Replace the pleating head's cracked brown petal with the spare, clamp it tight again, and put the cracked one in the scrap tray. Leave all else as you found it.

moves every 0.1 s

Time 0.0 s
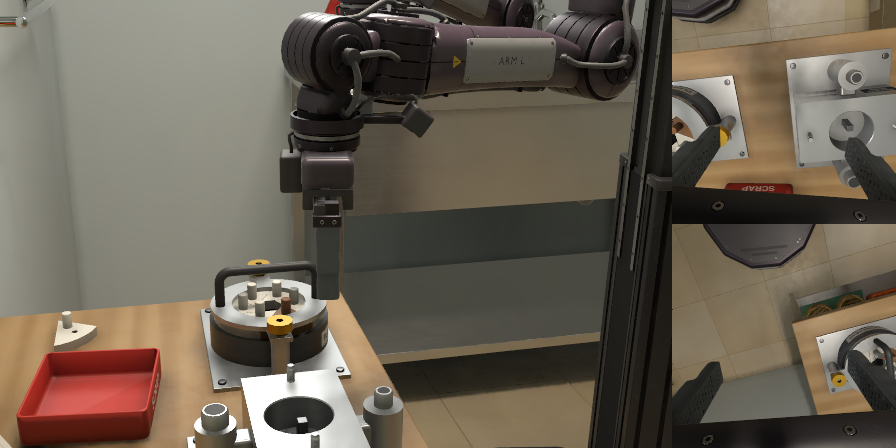C519 R509559541500600500503500400110e567532605 L498581448500600500503500400110e573533499

R501499501500500500460 L501499501500500500460
R500501505500501500460 L501498511500505500460
R498504511500502500460 L502498527500512500460
R497507518499503500500 L503497542500519500500
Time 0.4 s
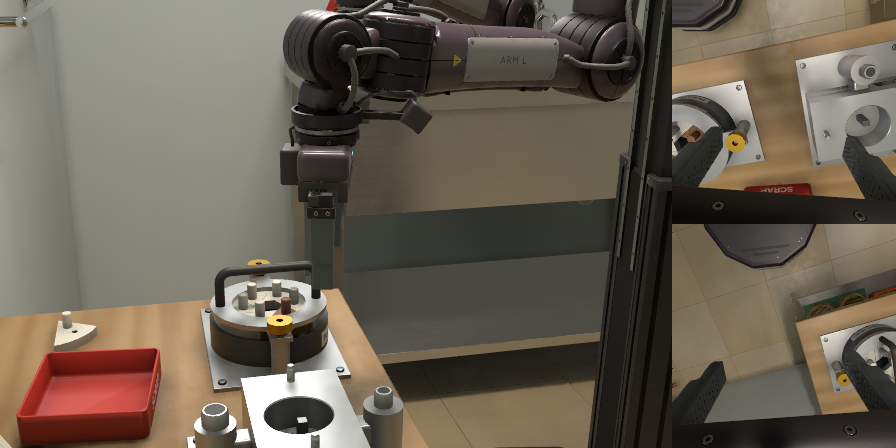C519 R508560544500600500501500400097e567532606 L498581455500600500491500400099e575534501

R496508524499504501460 L503496552500523500460
R496510527500505501460 L503496556500525501460
R495511528500505500500 L503496556500525500473
R494511528500505500500 L502496555500524500500
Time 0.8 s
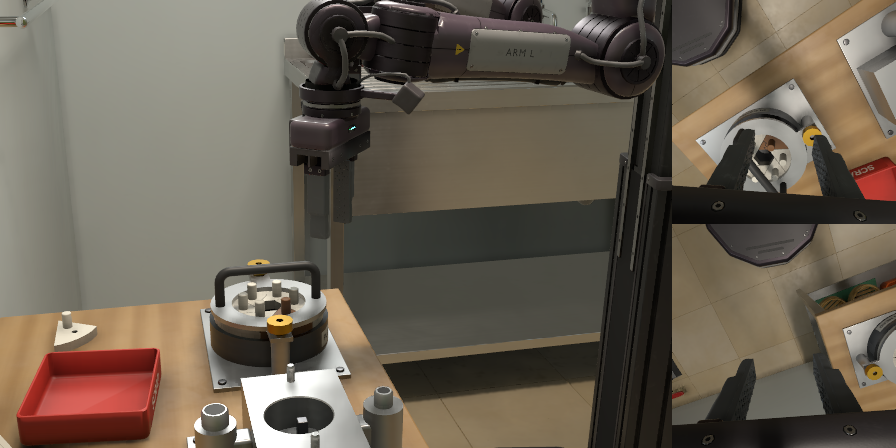C519 R505565556500600499493499400050e572534612 L499579480500600499454499411050e583534508

R493512528501505500500 L502497555500522500500
R494512528500505500500 L503497556501520500500
R495511529500505500500 L503497556501518500500
R495510529500505500500 L502496556500518500500
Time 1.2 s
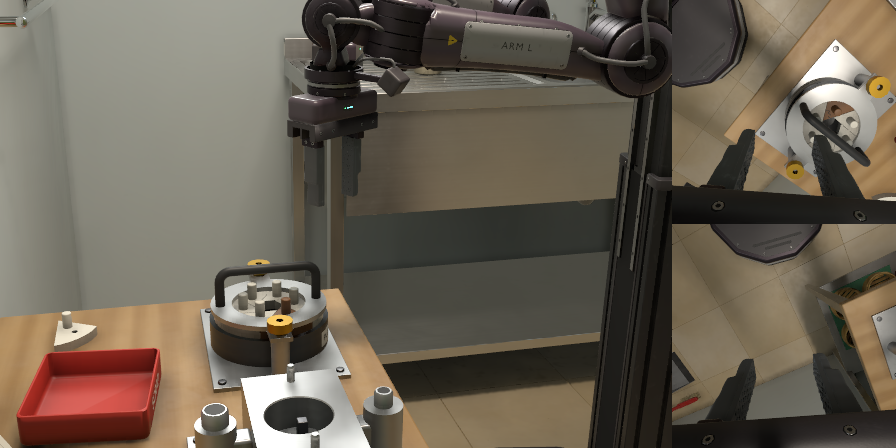C519 R502570568500600500486500401050e576534617 L499578504500600500430500429050e589534510

R494511529500505500500 L503496555500518500500
R494511526500505500500 L502496555501518500500
R495510524500505501500 L502497555501517500500
R496508520501504501500 L502497548500515500500
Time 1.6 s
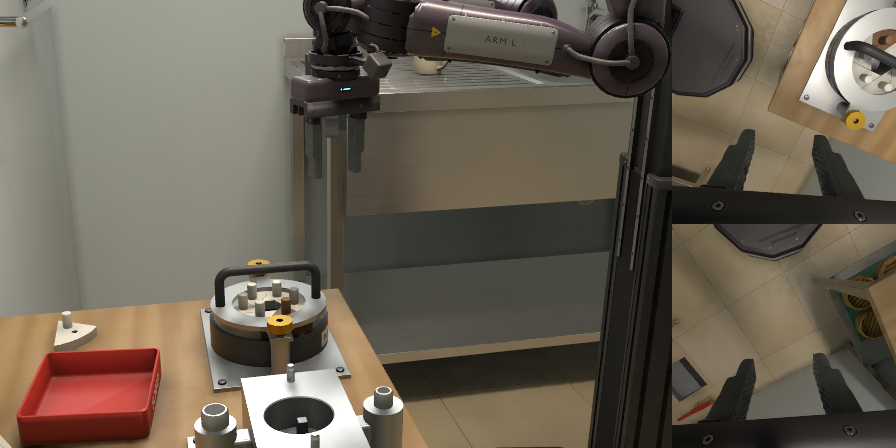C519 R499575579500600499478499402050e579534619 L500577529500600500413500450050e587534510

R498506515501503500500 L502497538500513500500
R499503508 L502498524501508500500
hold
R501499500 L501499501
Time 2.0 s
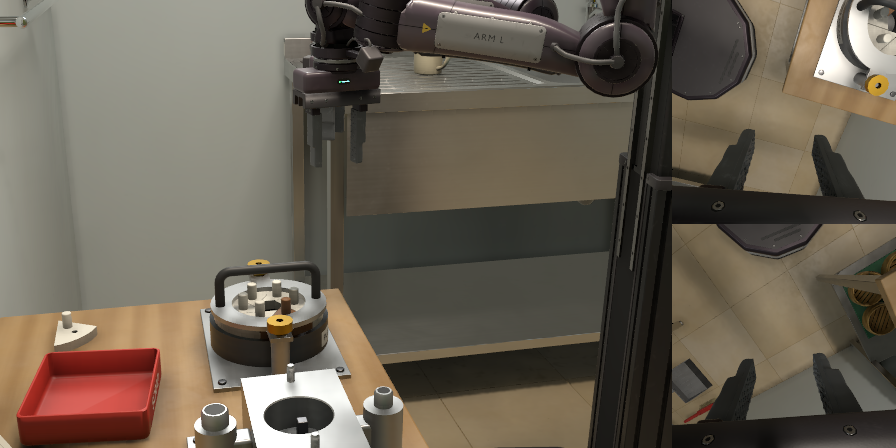C519 R498577582500600500477500403050e580534620 L500576537500600500409500459050e585534511

hold
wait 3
R501499500
hold
hold
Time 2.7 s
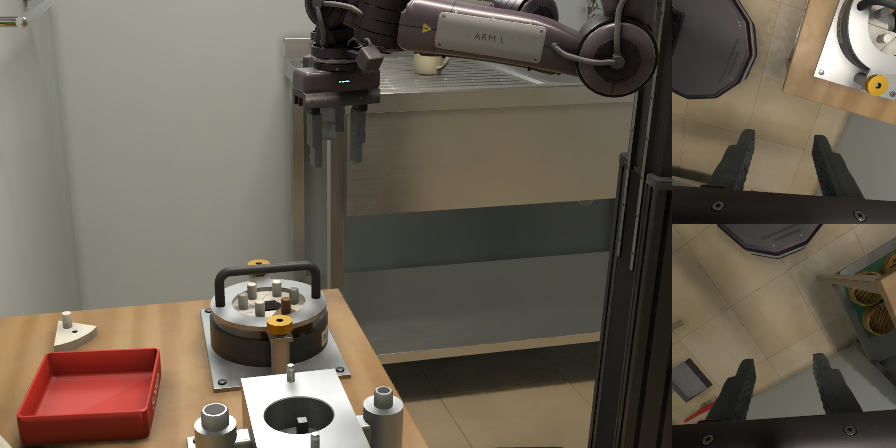C519 R498577582500600500477500403050e580534620 L500576537500600500409500459050e585534511

hold
B502503502
B508512508
B515525516
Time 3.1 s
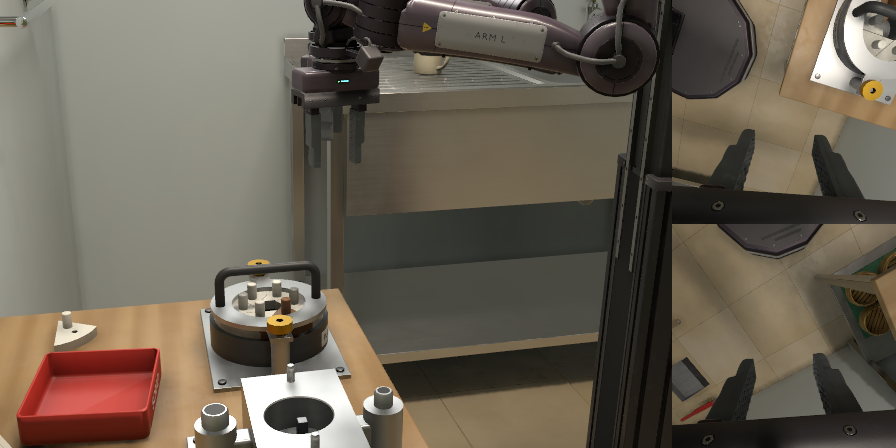C519 R497576579500600499478499402050e578534618 L499576534500600499410499457050e584534509

B522536523
B527545528
B530550531
B530551533
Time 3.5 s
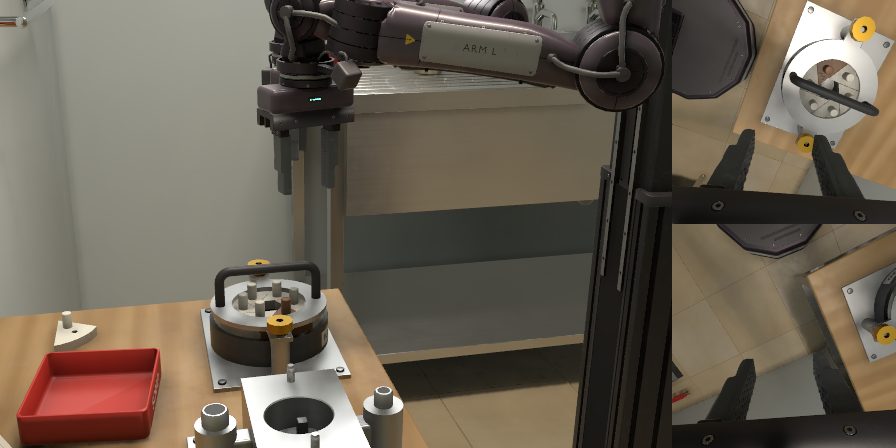C519 R483577546500600500487500401050e563534596 L490577502500600500414500449050e578534489

B529549532
B526544528
B521536523
B515526517
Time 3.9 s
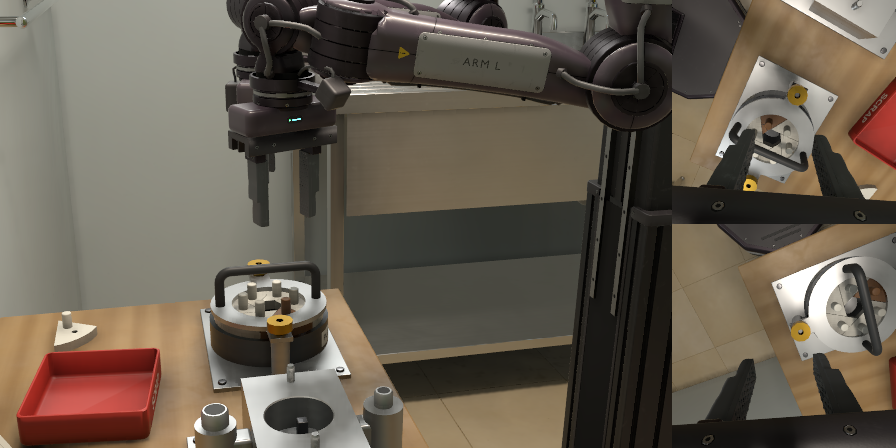C519 R476576518500600501495501400050e550534573 L486577474500600501418500443050e575534467

B509515510
hold
hold
hold
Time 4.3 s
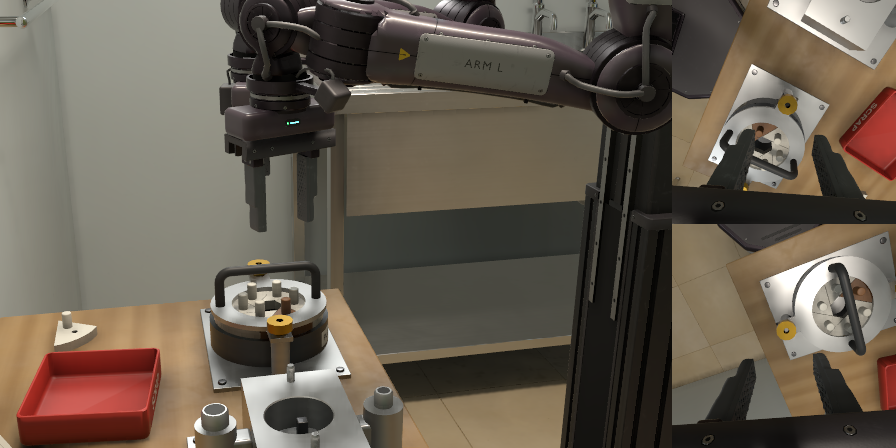C519 R475576516500600500496500400050e548534569 L486576472500600500419500442050e574534463

hold
L500500497
hold
R501499499
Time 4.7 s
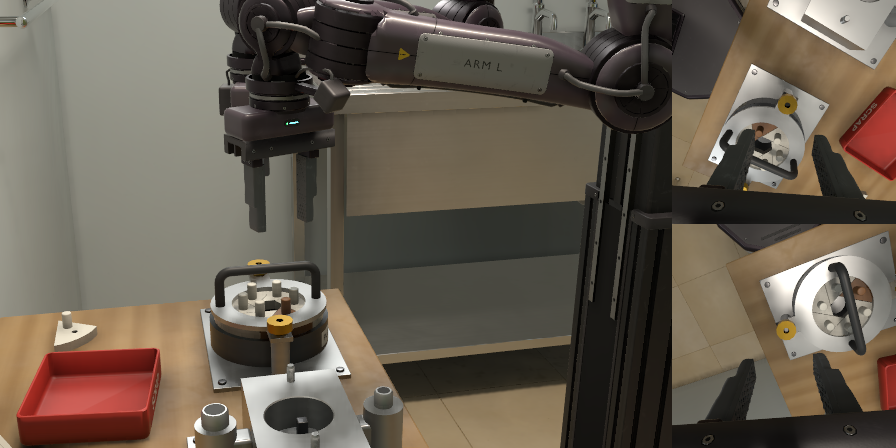C519 R475577515500600500496500400050e547534568 L485576471500600500419500442050e574534463

hold
hold
hold
R501501500 L501501500
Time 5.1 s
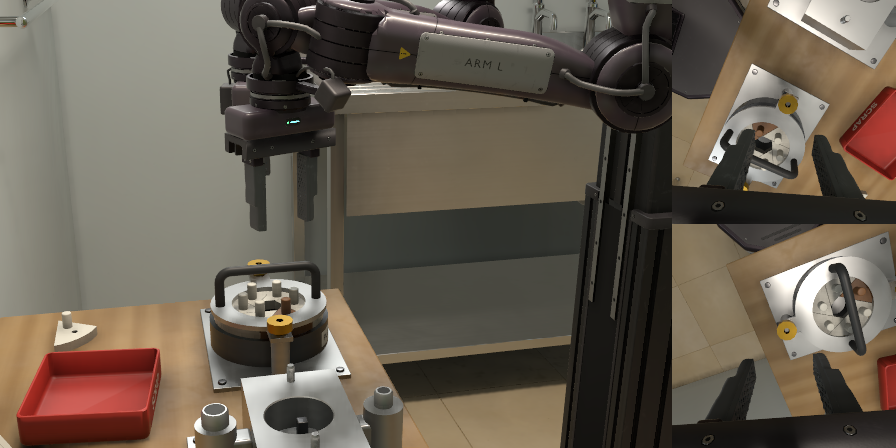C519 R475576516500600500496500400050e547534568 L485576472500600500419500442050e574534463

R500508500e499508499 L500508499e498508500
R501516500e499517499 L500516499e498517500
R501521500e499521499 L501522500e499521500
R501523500e499520499 L501523501e499521499
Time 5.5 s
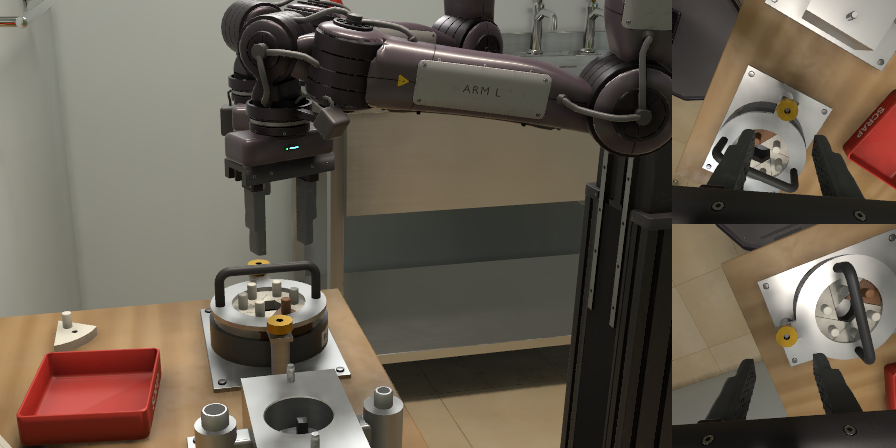C519 R475584515500600500496500400050e548540568 L485584471500600500419500442050e574540463

R501522500e499520499 L502522501e499520499
R501517500e499520499 L501517500e499520501
R501508500e498515499 L501508500e498515502
L501501500
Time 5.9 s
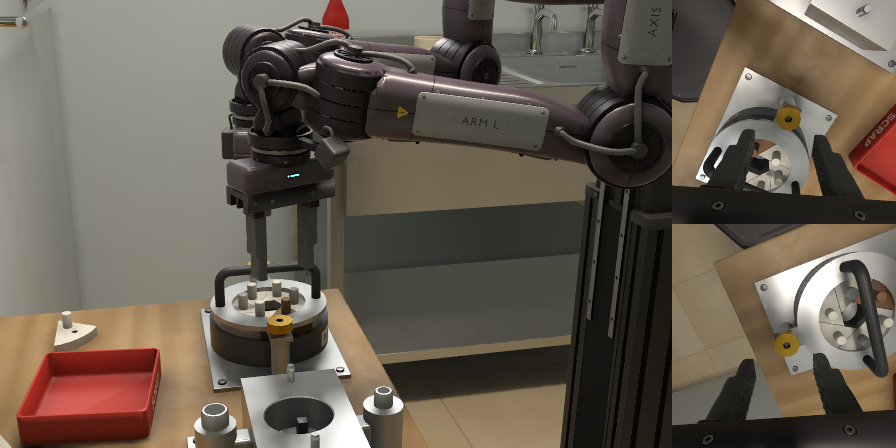C519 R475590515500600500496500400050e547549568 L485590471500600500419500442050e574548463

hold
hold
hold
R499515499500500500494 L499515499500500500494
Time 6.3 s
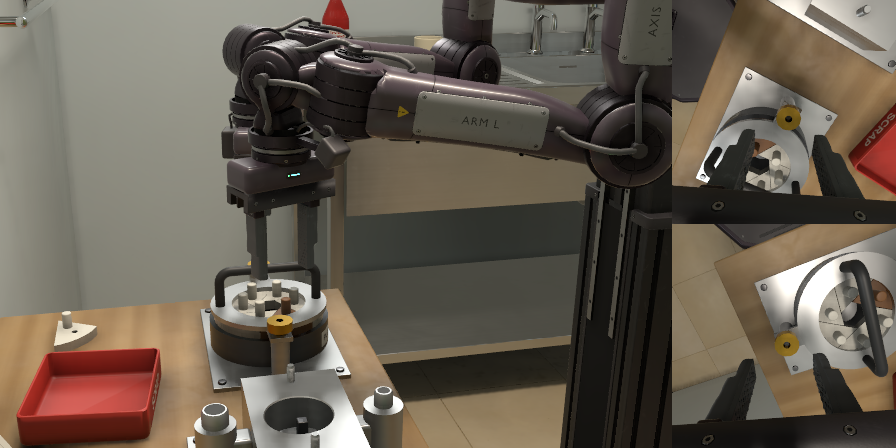C519 R475591515500600500496500400050e547549568 L485591471500600500419500442050e574548463

R498530498 L497530498
R499532498 L498533498
R500527499500504500500 L500527499500500500497
R501518500500523501497 L501518500
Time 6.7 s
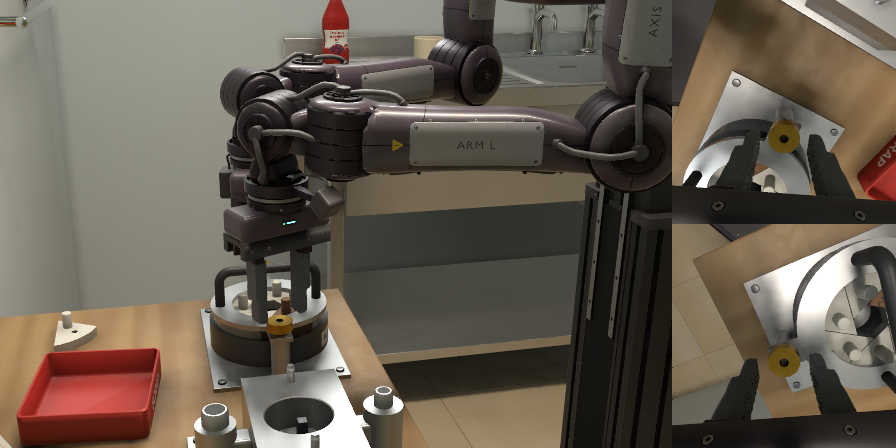C519 R474605515501600500489500401041e548549567 L484604471501600500419501442041e573549459

R501509500500543501500 L501509500500503501500
R501505500500552500500 L501505501500520501500
R501504500499554500500 L501505501500539500500
R500504500500554501500 L501504500500549500500
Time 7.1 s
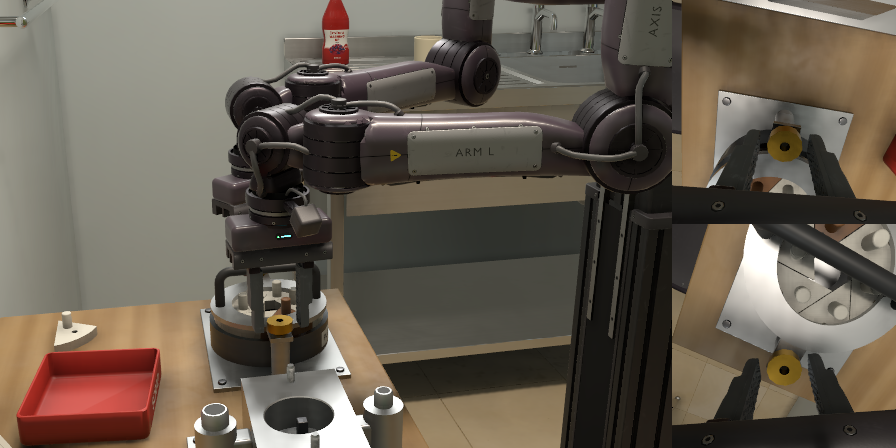C519 R474607515500600500422500438041e547549566 L484607471500600500402500478041e572549458

R501504500500554500500 L501504500500552500500
R501503501500554500500 L501502500500553500500
R501500500500554500500 L501500500500554500500
R501499500500554500500 L501499500500554500500
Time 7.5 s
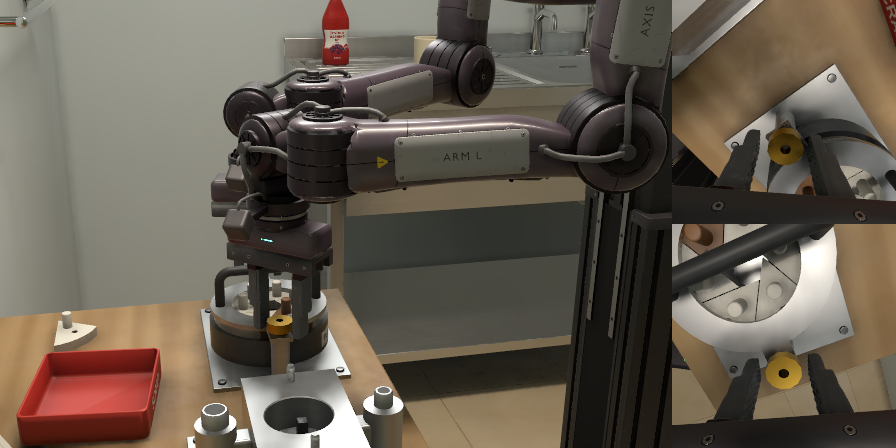C519 R474608515500600500401500516041e544548563 L484608471500600500418500557041e569548458

R501500500500553500500 L500499501500554500500
R500500501501553500500 L501500500500554500500
R501499500501554500500e493499493 L501500500500554500500e489499498
R501499500500554500500e497500498 L501499500500553500500e495500500
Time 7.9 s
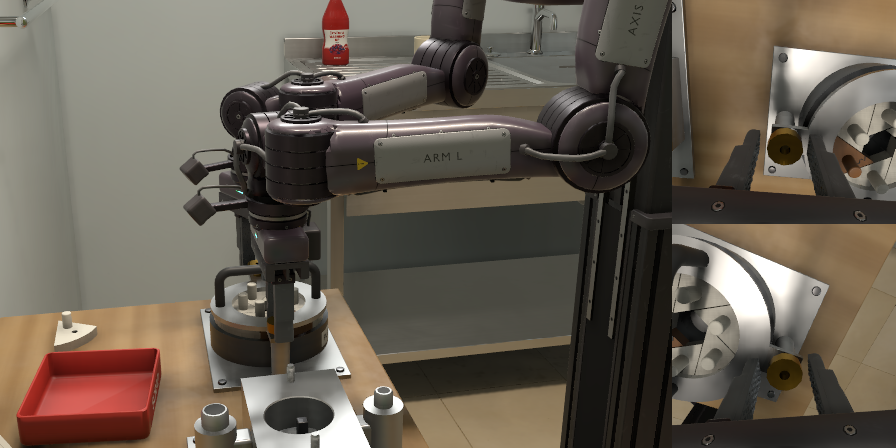C519 R474608514500600500445500583041e541548559 L484608470500600500486500599041e564548456

R502499501500554500460e498500496 L501499501500554500460e499500501
R502499501500554500500e496499493 L501499501500554500500e498500500
R501499501500550500500e496499493 L501500501500550500500e495499499
R500500500500531500500 L501500500500531500500
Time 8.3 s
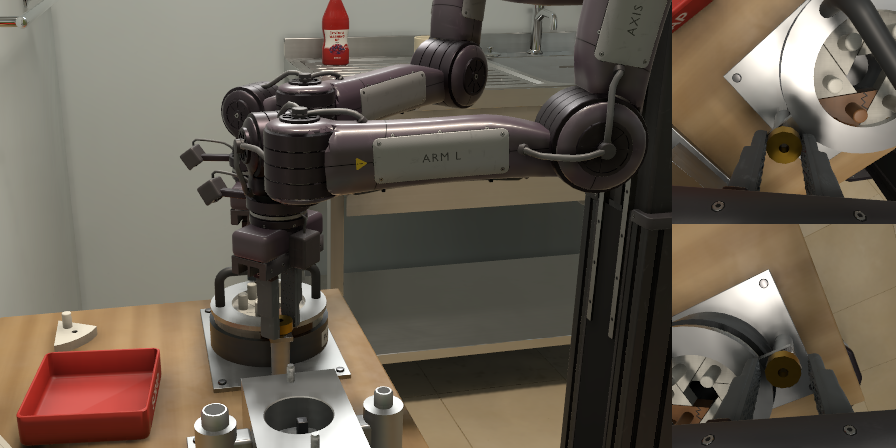C519 R474608515500600500517500598041e541548557 L484608471500600500557500582029e563548457

R500500500500511500500 L501500501500511500500
hold
hold
hold
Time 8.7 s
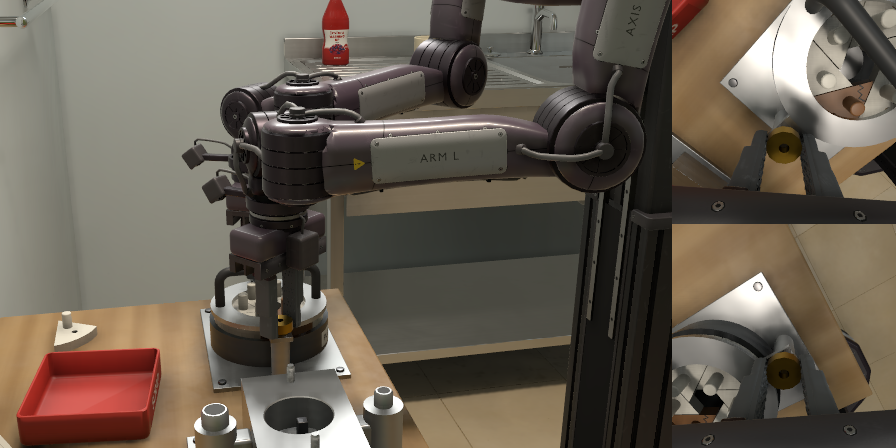C519 R474608515500600500522500598027e540548556 L484608471500600500561500579029e563548457

hold
R501499500500475500500 L501500501500475500500
R501499500500450500500 L501500501500450500500
R501499500500441500500 L501499501500441500500
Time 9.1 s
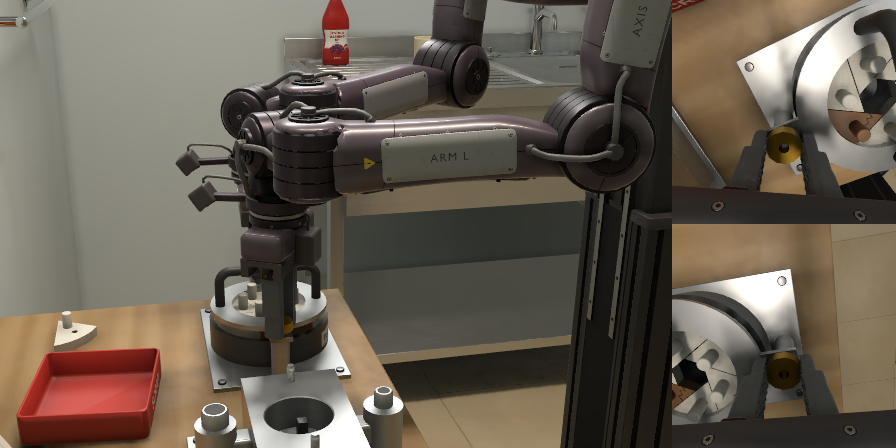C519 R474608515500600500474500597027e542548559 L484608471500600500518500598029e565548457

R501498500500441500500 L501499500501441500500
R501498500500441500500 L501499500501440500500
R501498500500441500500 L501499500500440500500
R501499500500442500500 L501499500500441500500
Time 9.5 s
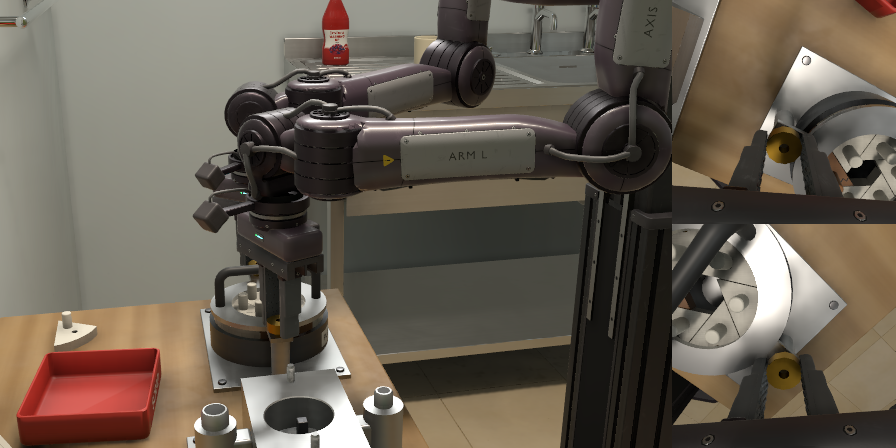C519 R474608515500600500408500539027e545549564 L484608471500600500434500575029e570549458

R501499500500442500500 L501500500500441500500
R501499500500442500500 L501500500500442500500
R501499500500442500500 L501499500500442500500
R501499500500441500500 L501499499500441500500
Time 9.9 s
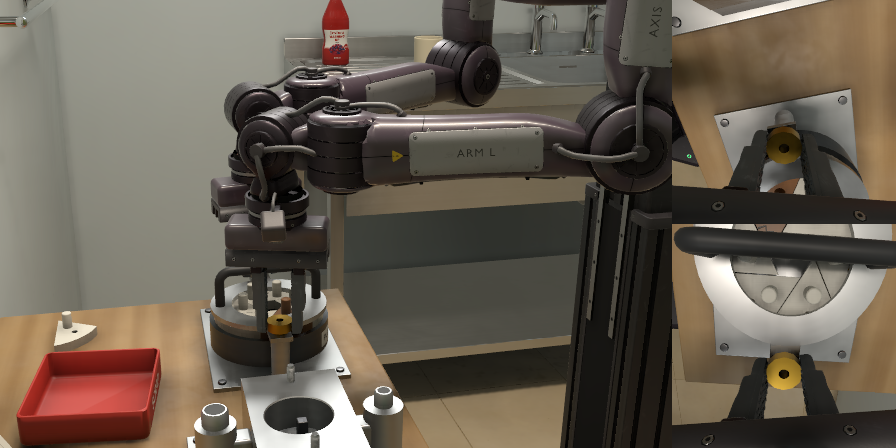C519 R474608515500600500412500453027e547549566 L484608471500600500400500495029e573549458

R501499500500441500500 L501499499500442500500
R501499500500442500500 L501499499500442500500
R501499500500442500500 L502499499500441500500
R501499500500442500500 L502499500500442500500
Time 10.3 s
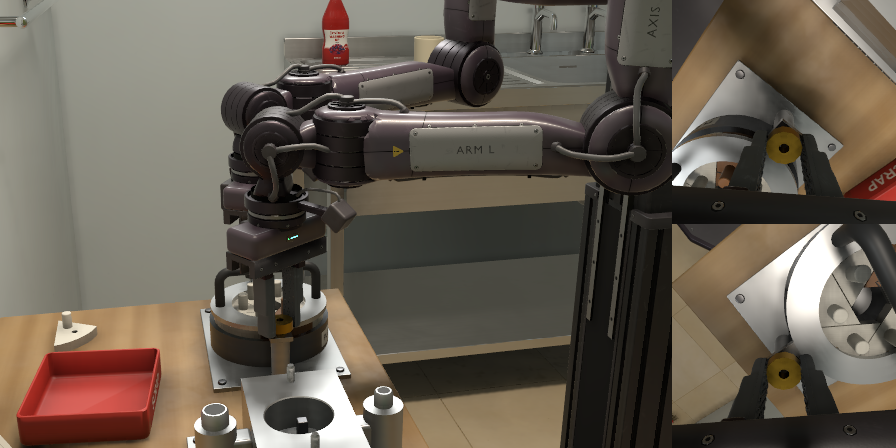C519 R474608515500600500482500402027e548549567 L484608471500600500442500419029e574549457

R501499500500442500500 L502499500500442500500
R501499500500442500500 L502499500500441500500
R501498500500441500500 L502499500500441500500
R501498500500441500500e489499493 L502499500500442500500e488499504
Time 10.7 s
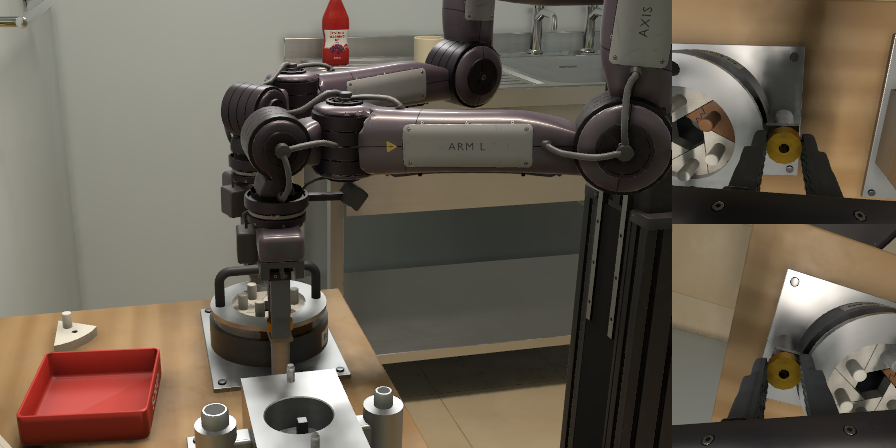C519 R474608515500600500566500425027e547549566 L484608471500600500527500404029e572549457

R501498500500442500500 L502499500500442500500
R501499500500442500500 L502499500500442500500
R501499500500442500500 L502499501500442500500
R501499500500442500500 L502500501501442500500
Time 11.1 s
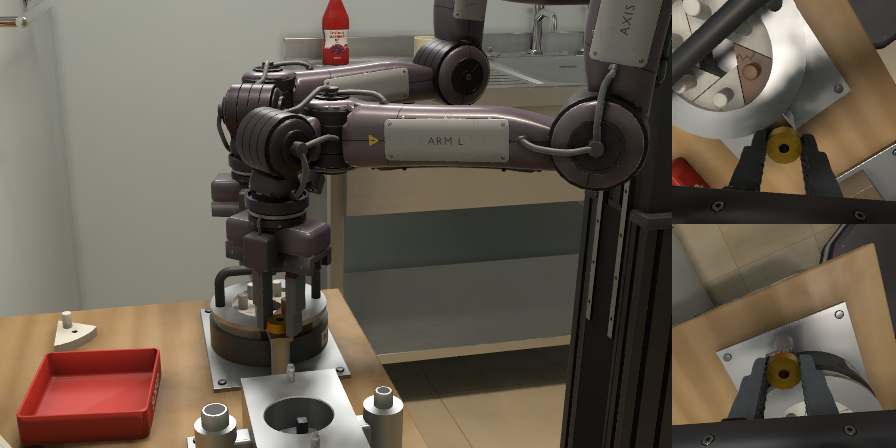C519 R474608515500600500600500504027e543548564 L484608471500600500592500461029e567548459

R501499500500442500500 L502500501501442500500e489499508
R501499500500442500500e489499496 L502500501500442500500e494499505
R501499500500441500500e496499499 L502500501500441500500e498499503
R501499500500441500500e497499499 L501500501500441500500e499500503
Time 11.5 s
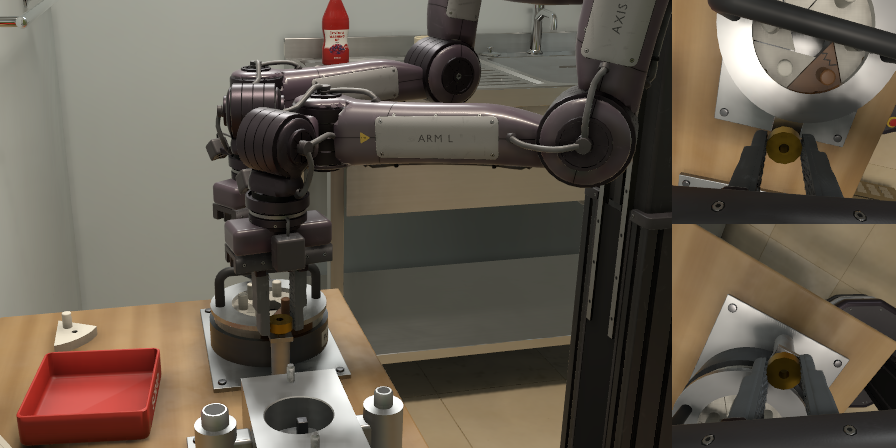C519 R474608515500600500559500580027e539548563 L484608471500600500588500548029e564548460

R501499500500441500513e498500498 L501500501500442500511e499500502
R501499500500441500500e499500499 L501500501500442500500e499500502
R501499500500450500500e500500500 L501500501500450500500e500500502
R501499500500491500500 L501499501500491500500
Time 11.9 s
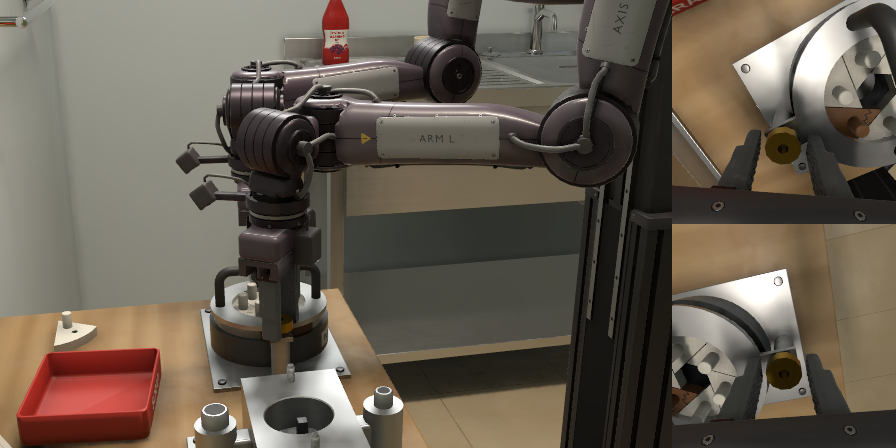C519 R474608515500600500490500599040e539548563 L485608471500600500533500594040e564548461

R501499500500535500500 L500499500500535501500
R501499500500555501500 L501499499500555501500
R501499500500559501500 L502499499500559500500
R501499501500559500500 L501499500500559500500
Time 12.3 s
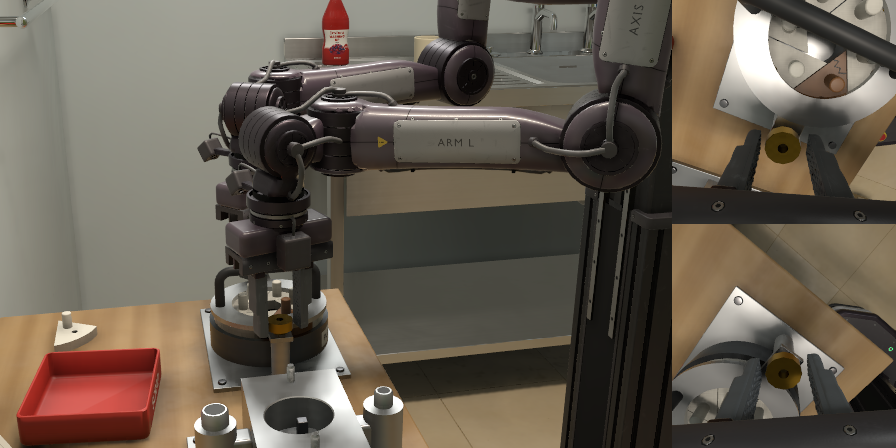C519 R474608515500600500565500576040e544548564 L485608471500600500591500541040e569548458

R501499500500558500500 L500499501500559500500
R501499500500558500500 L500499500500558500500
R501500500500558500500 L501499499500558500500
R501500500500559500500 L501500500501558500500
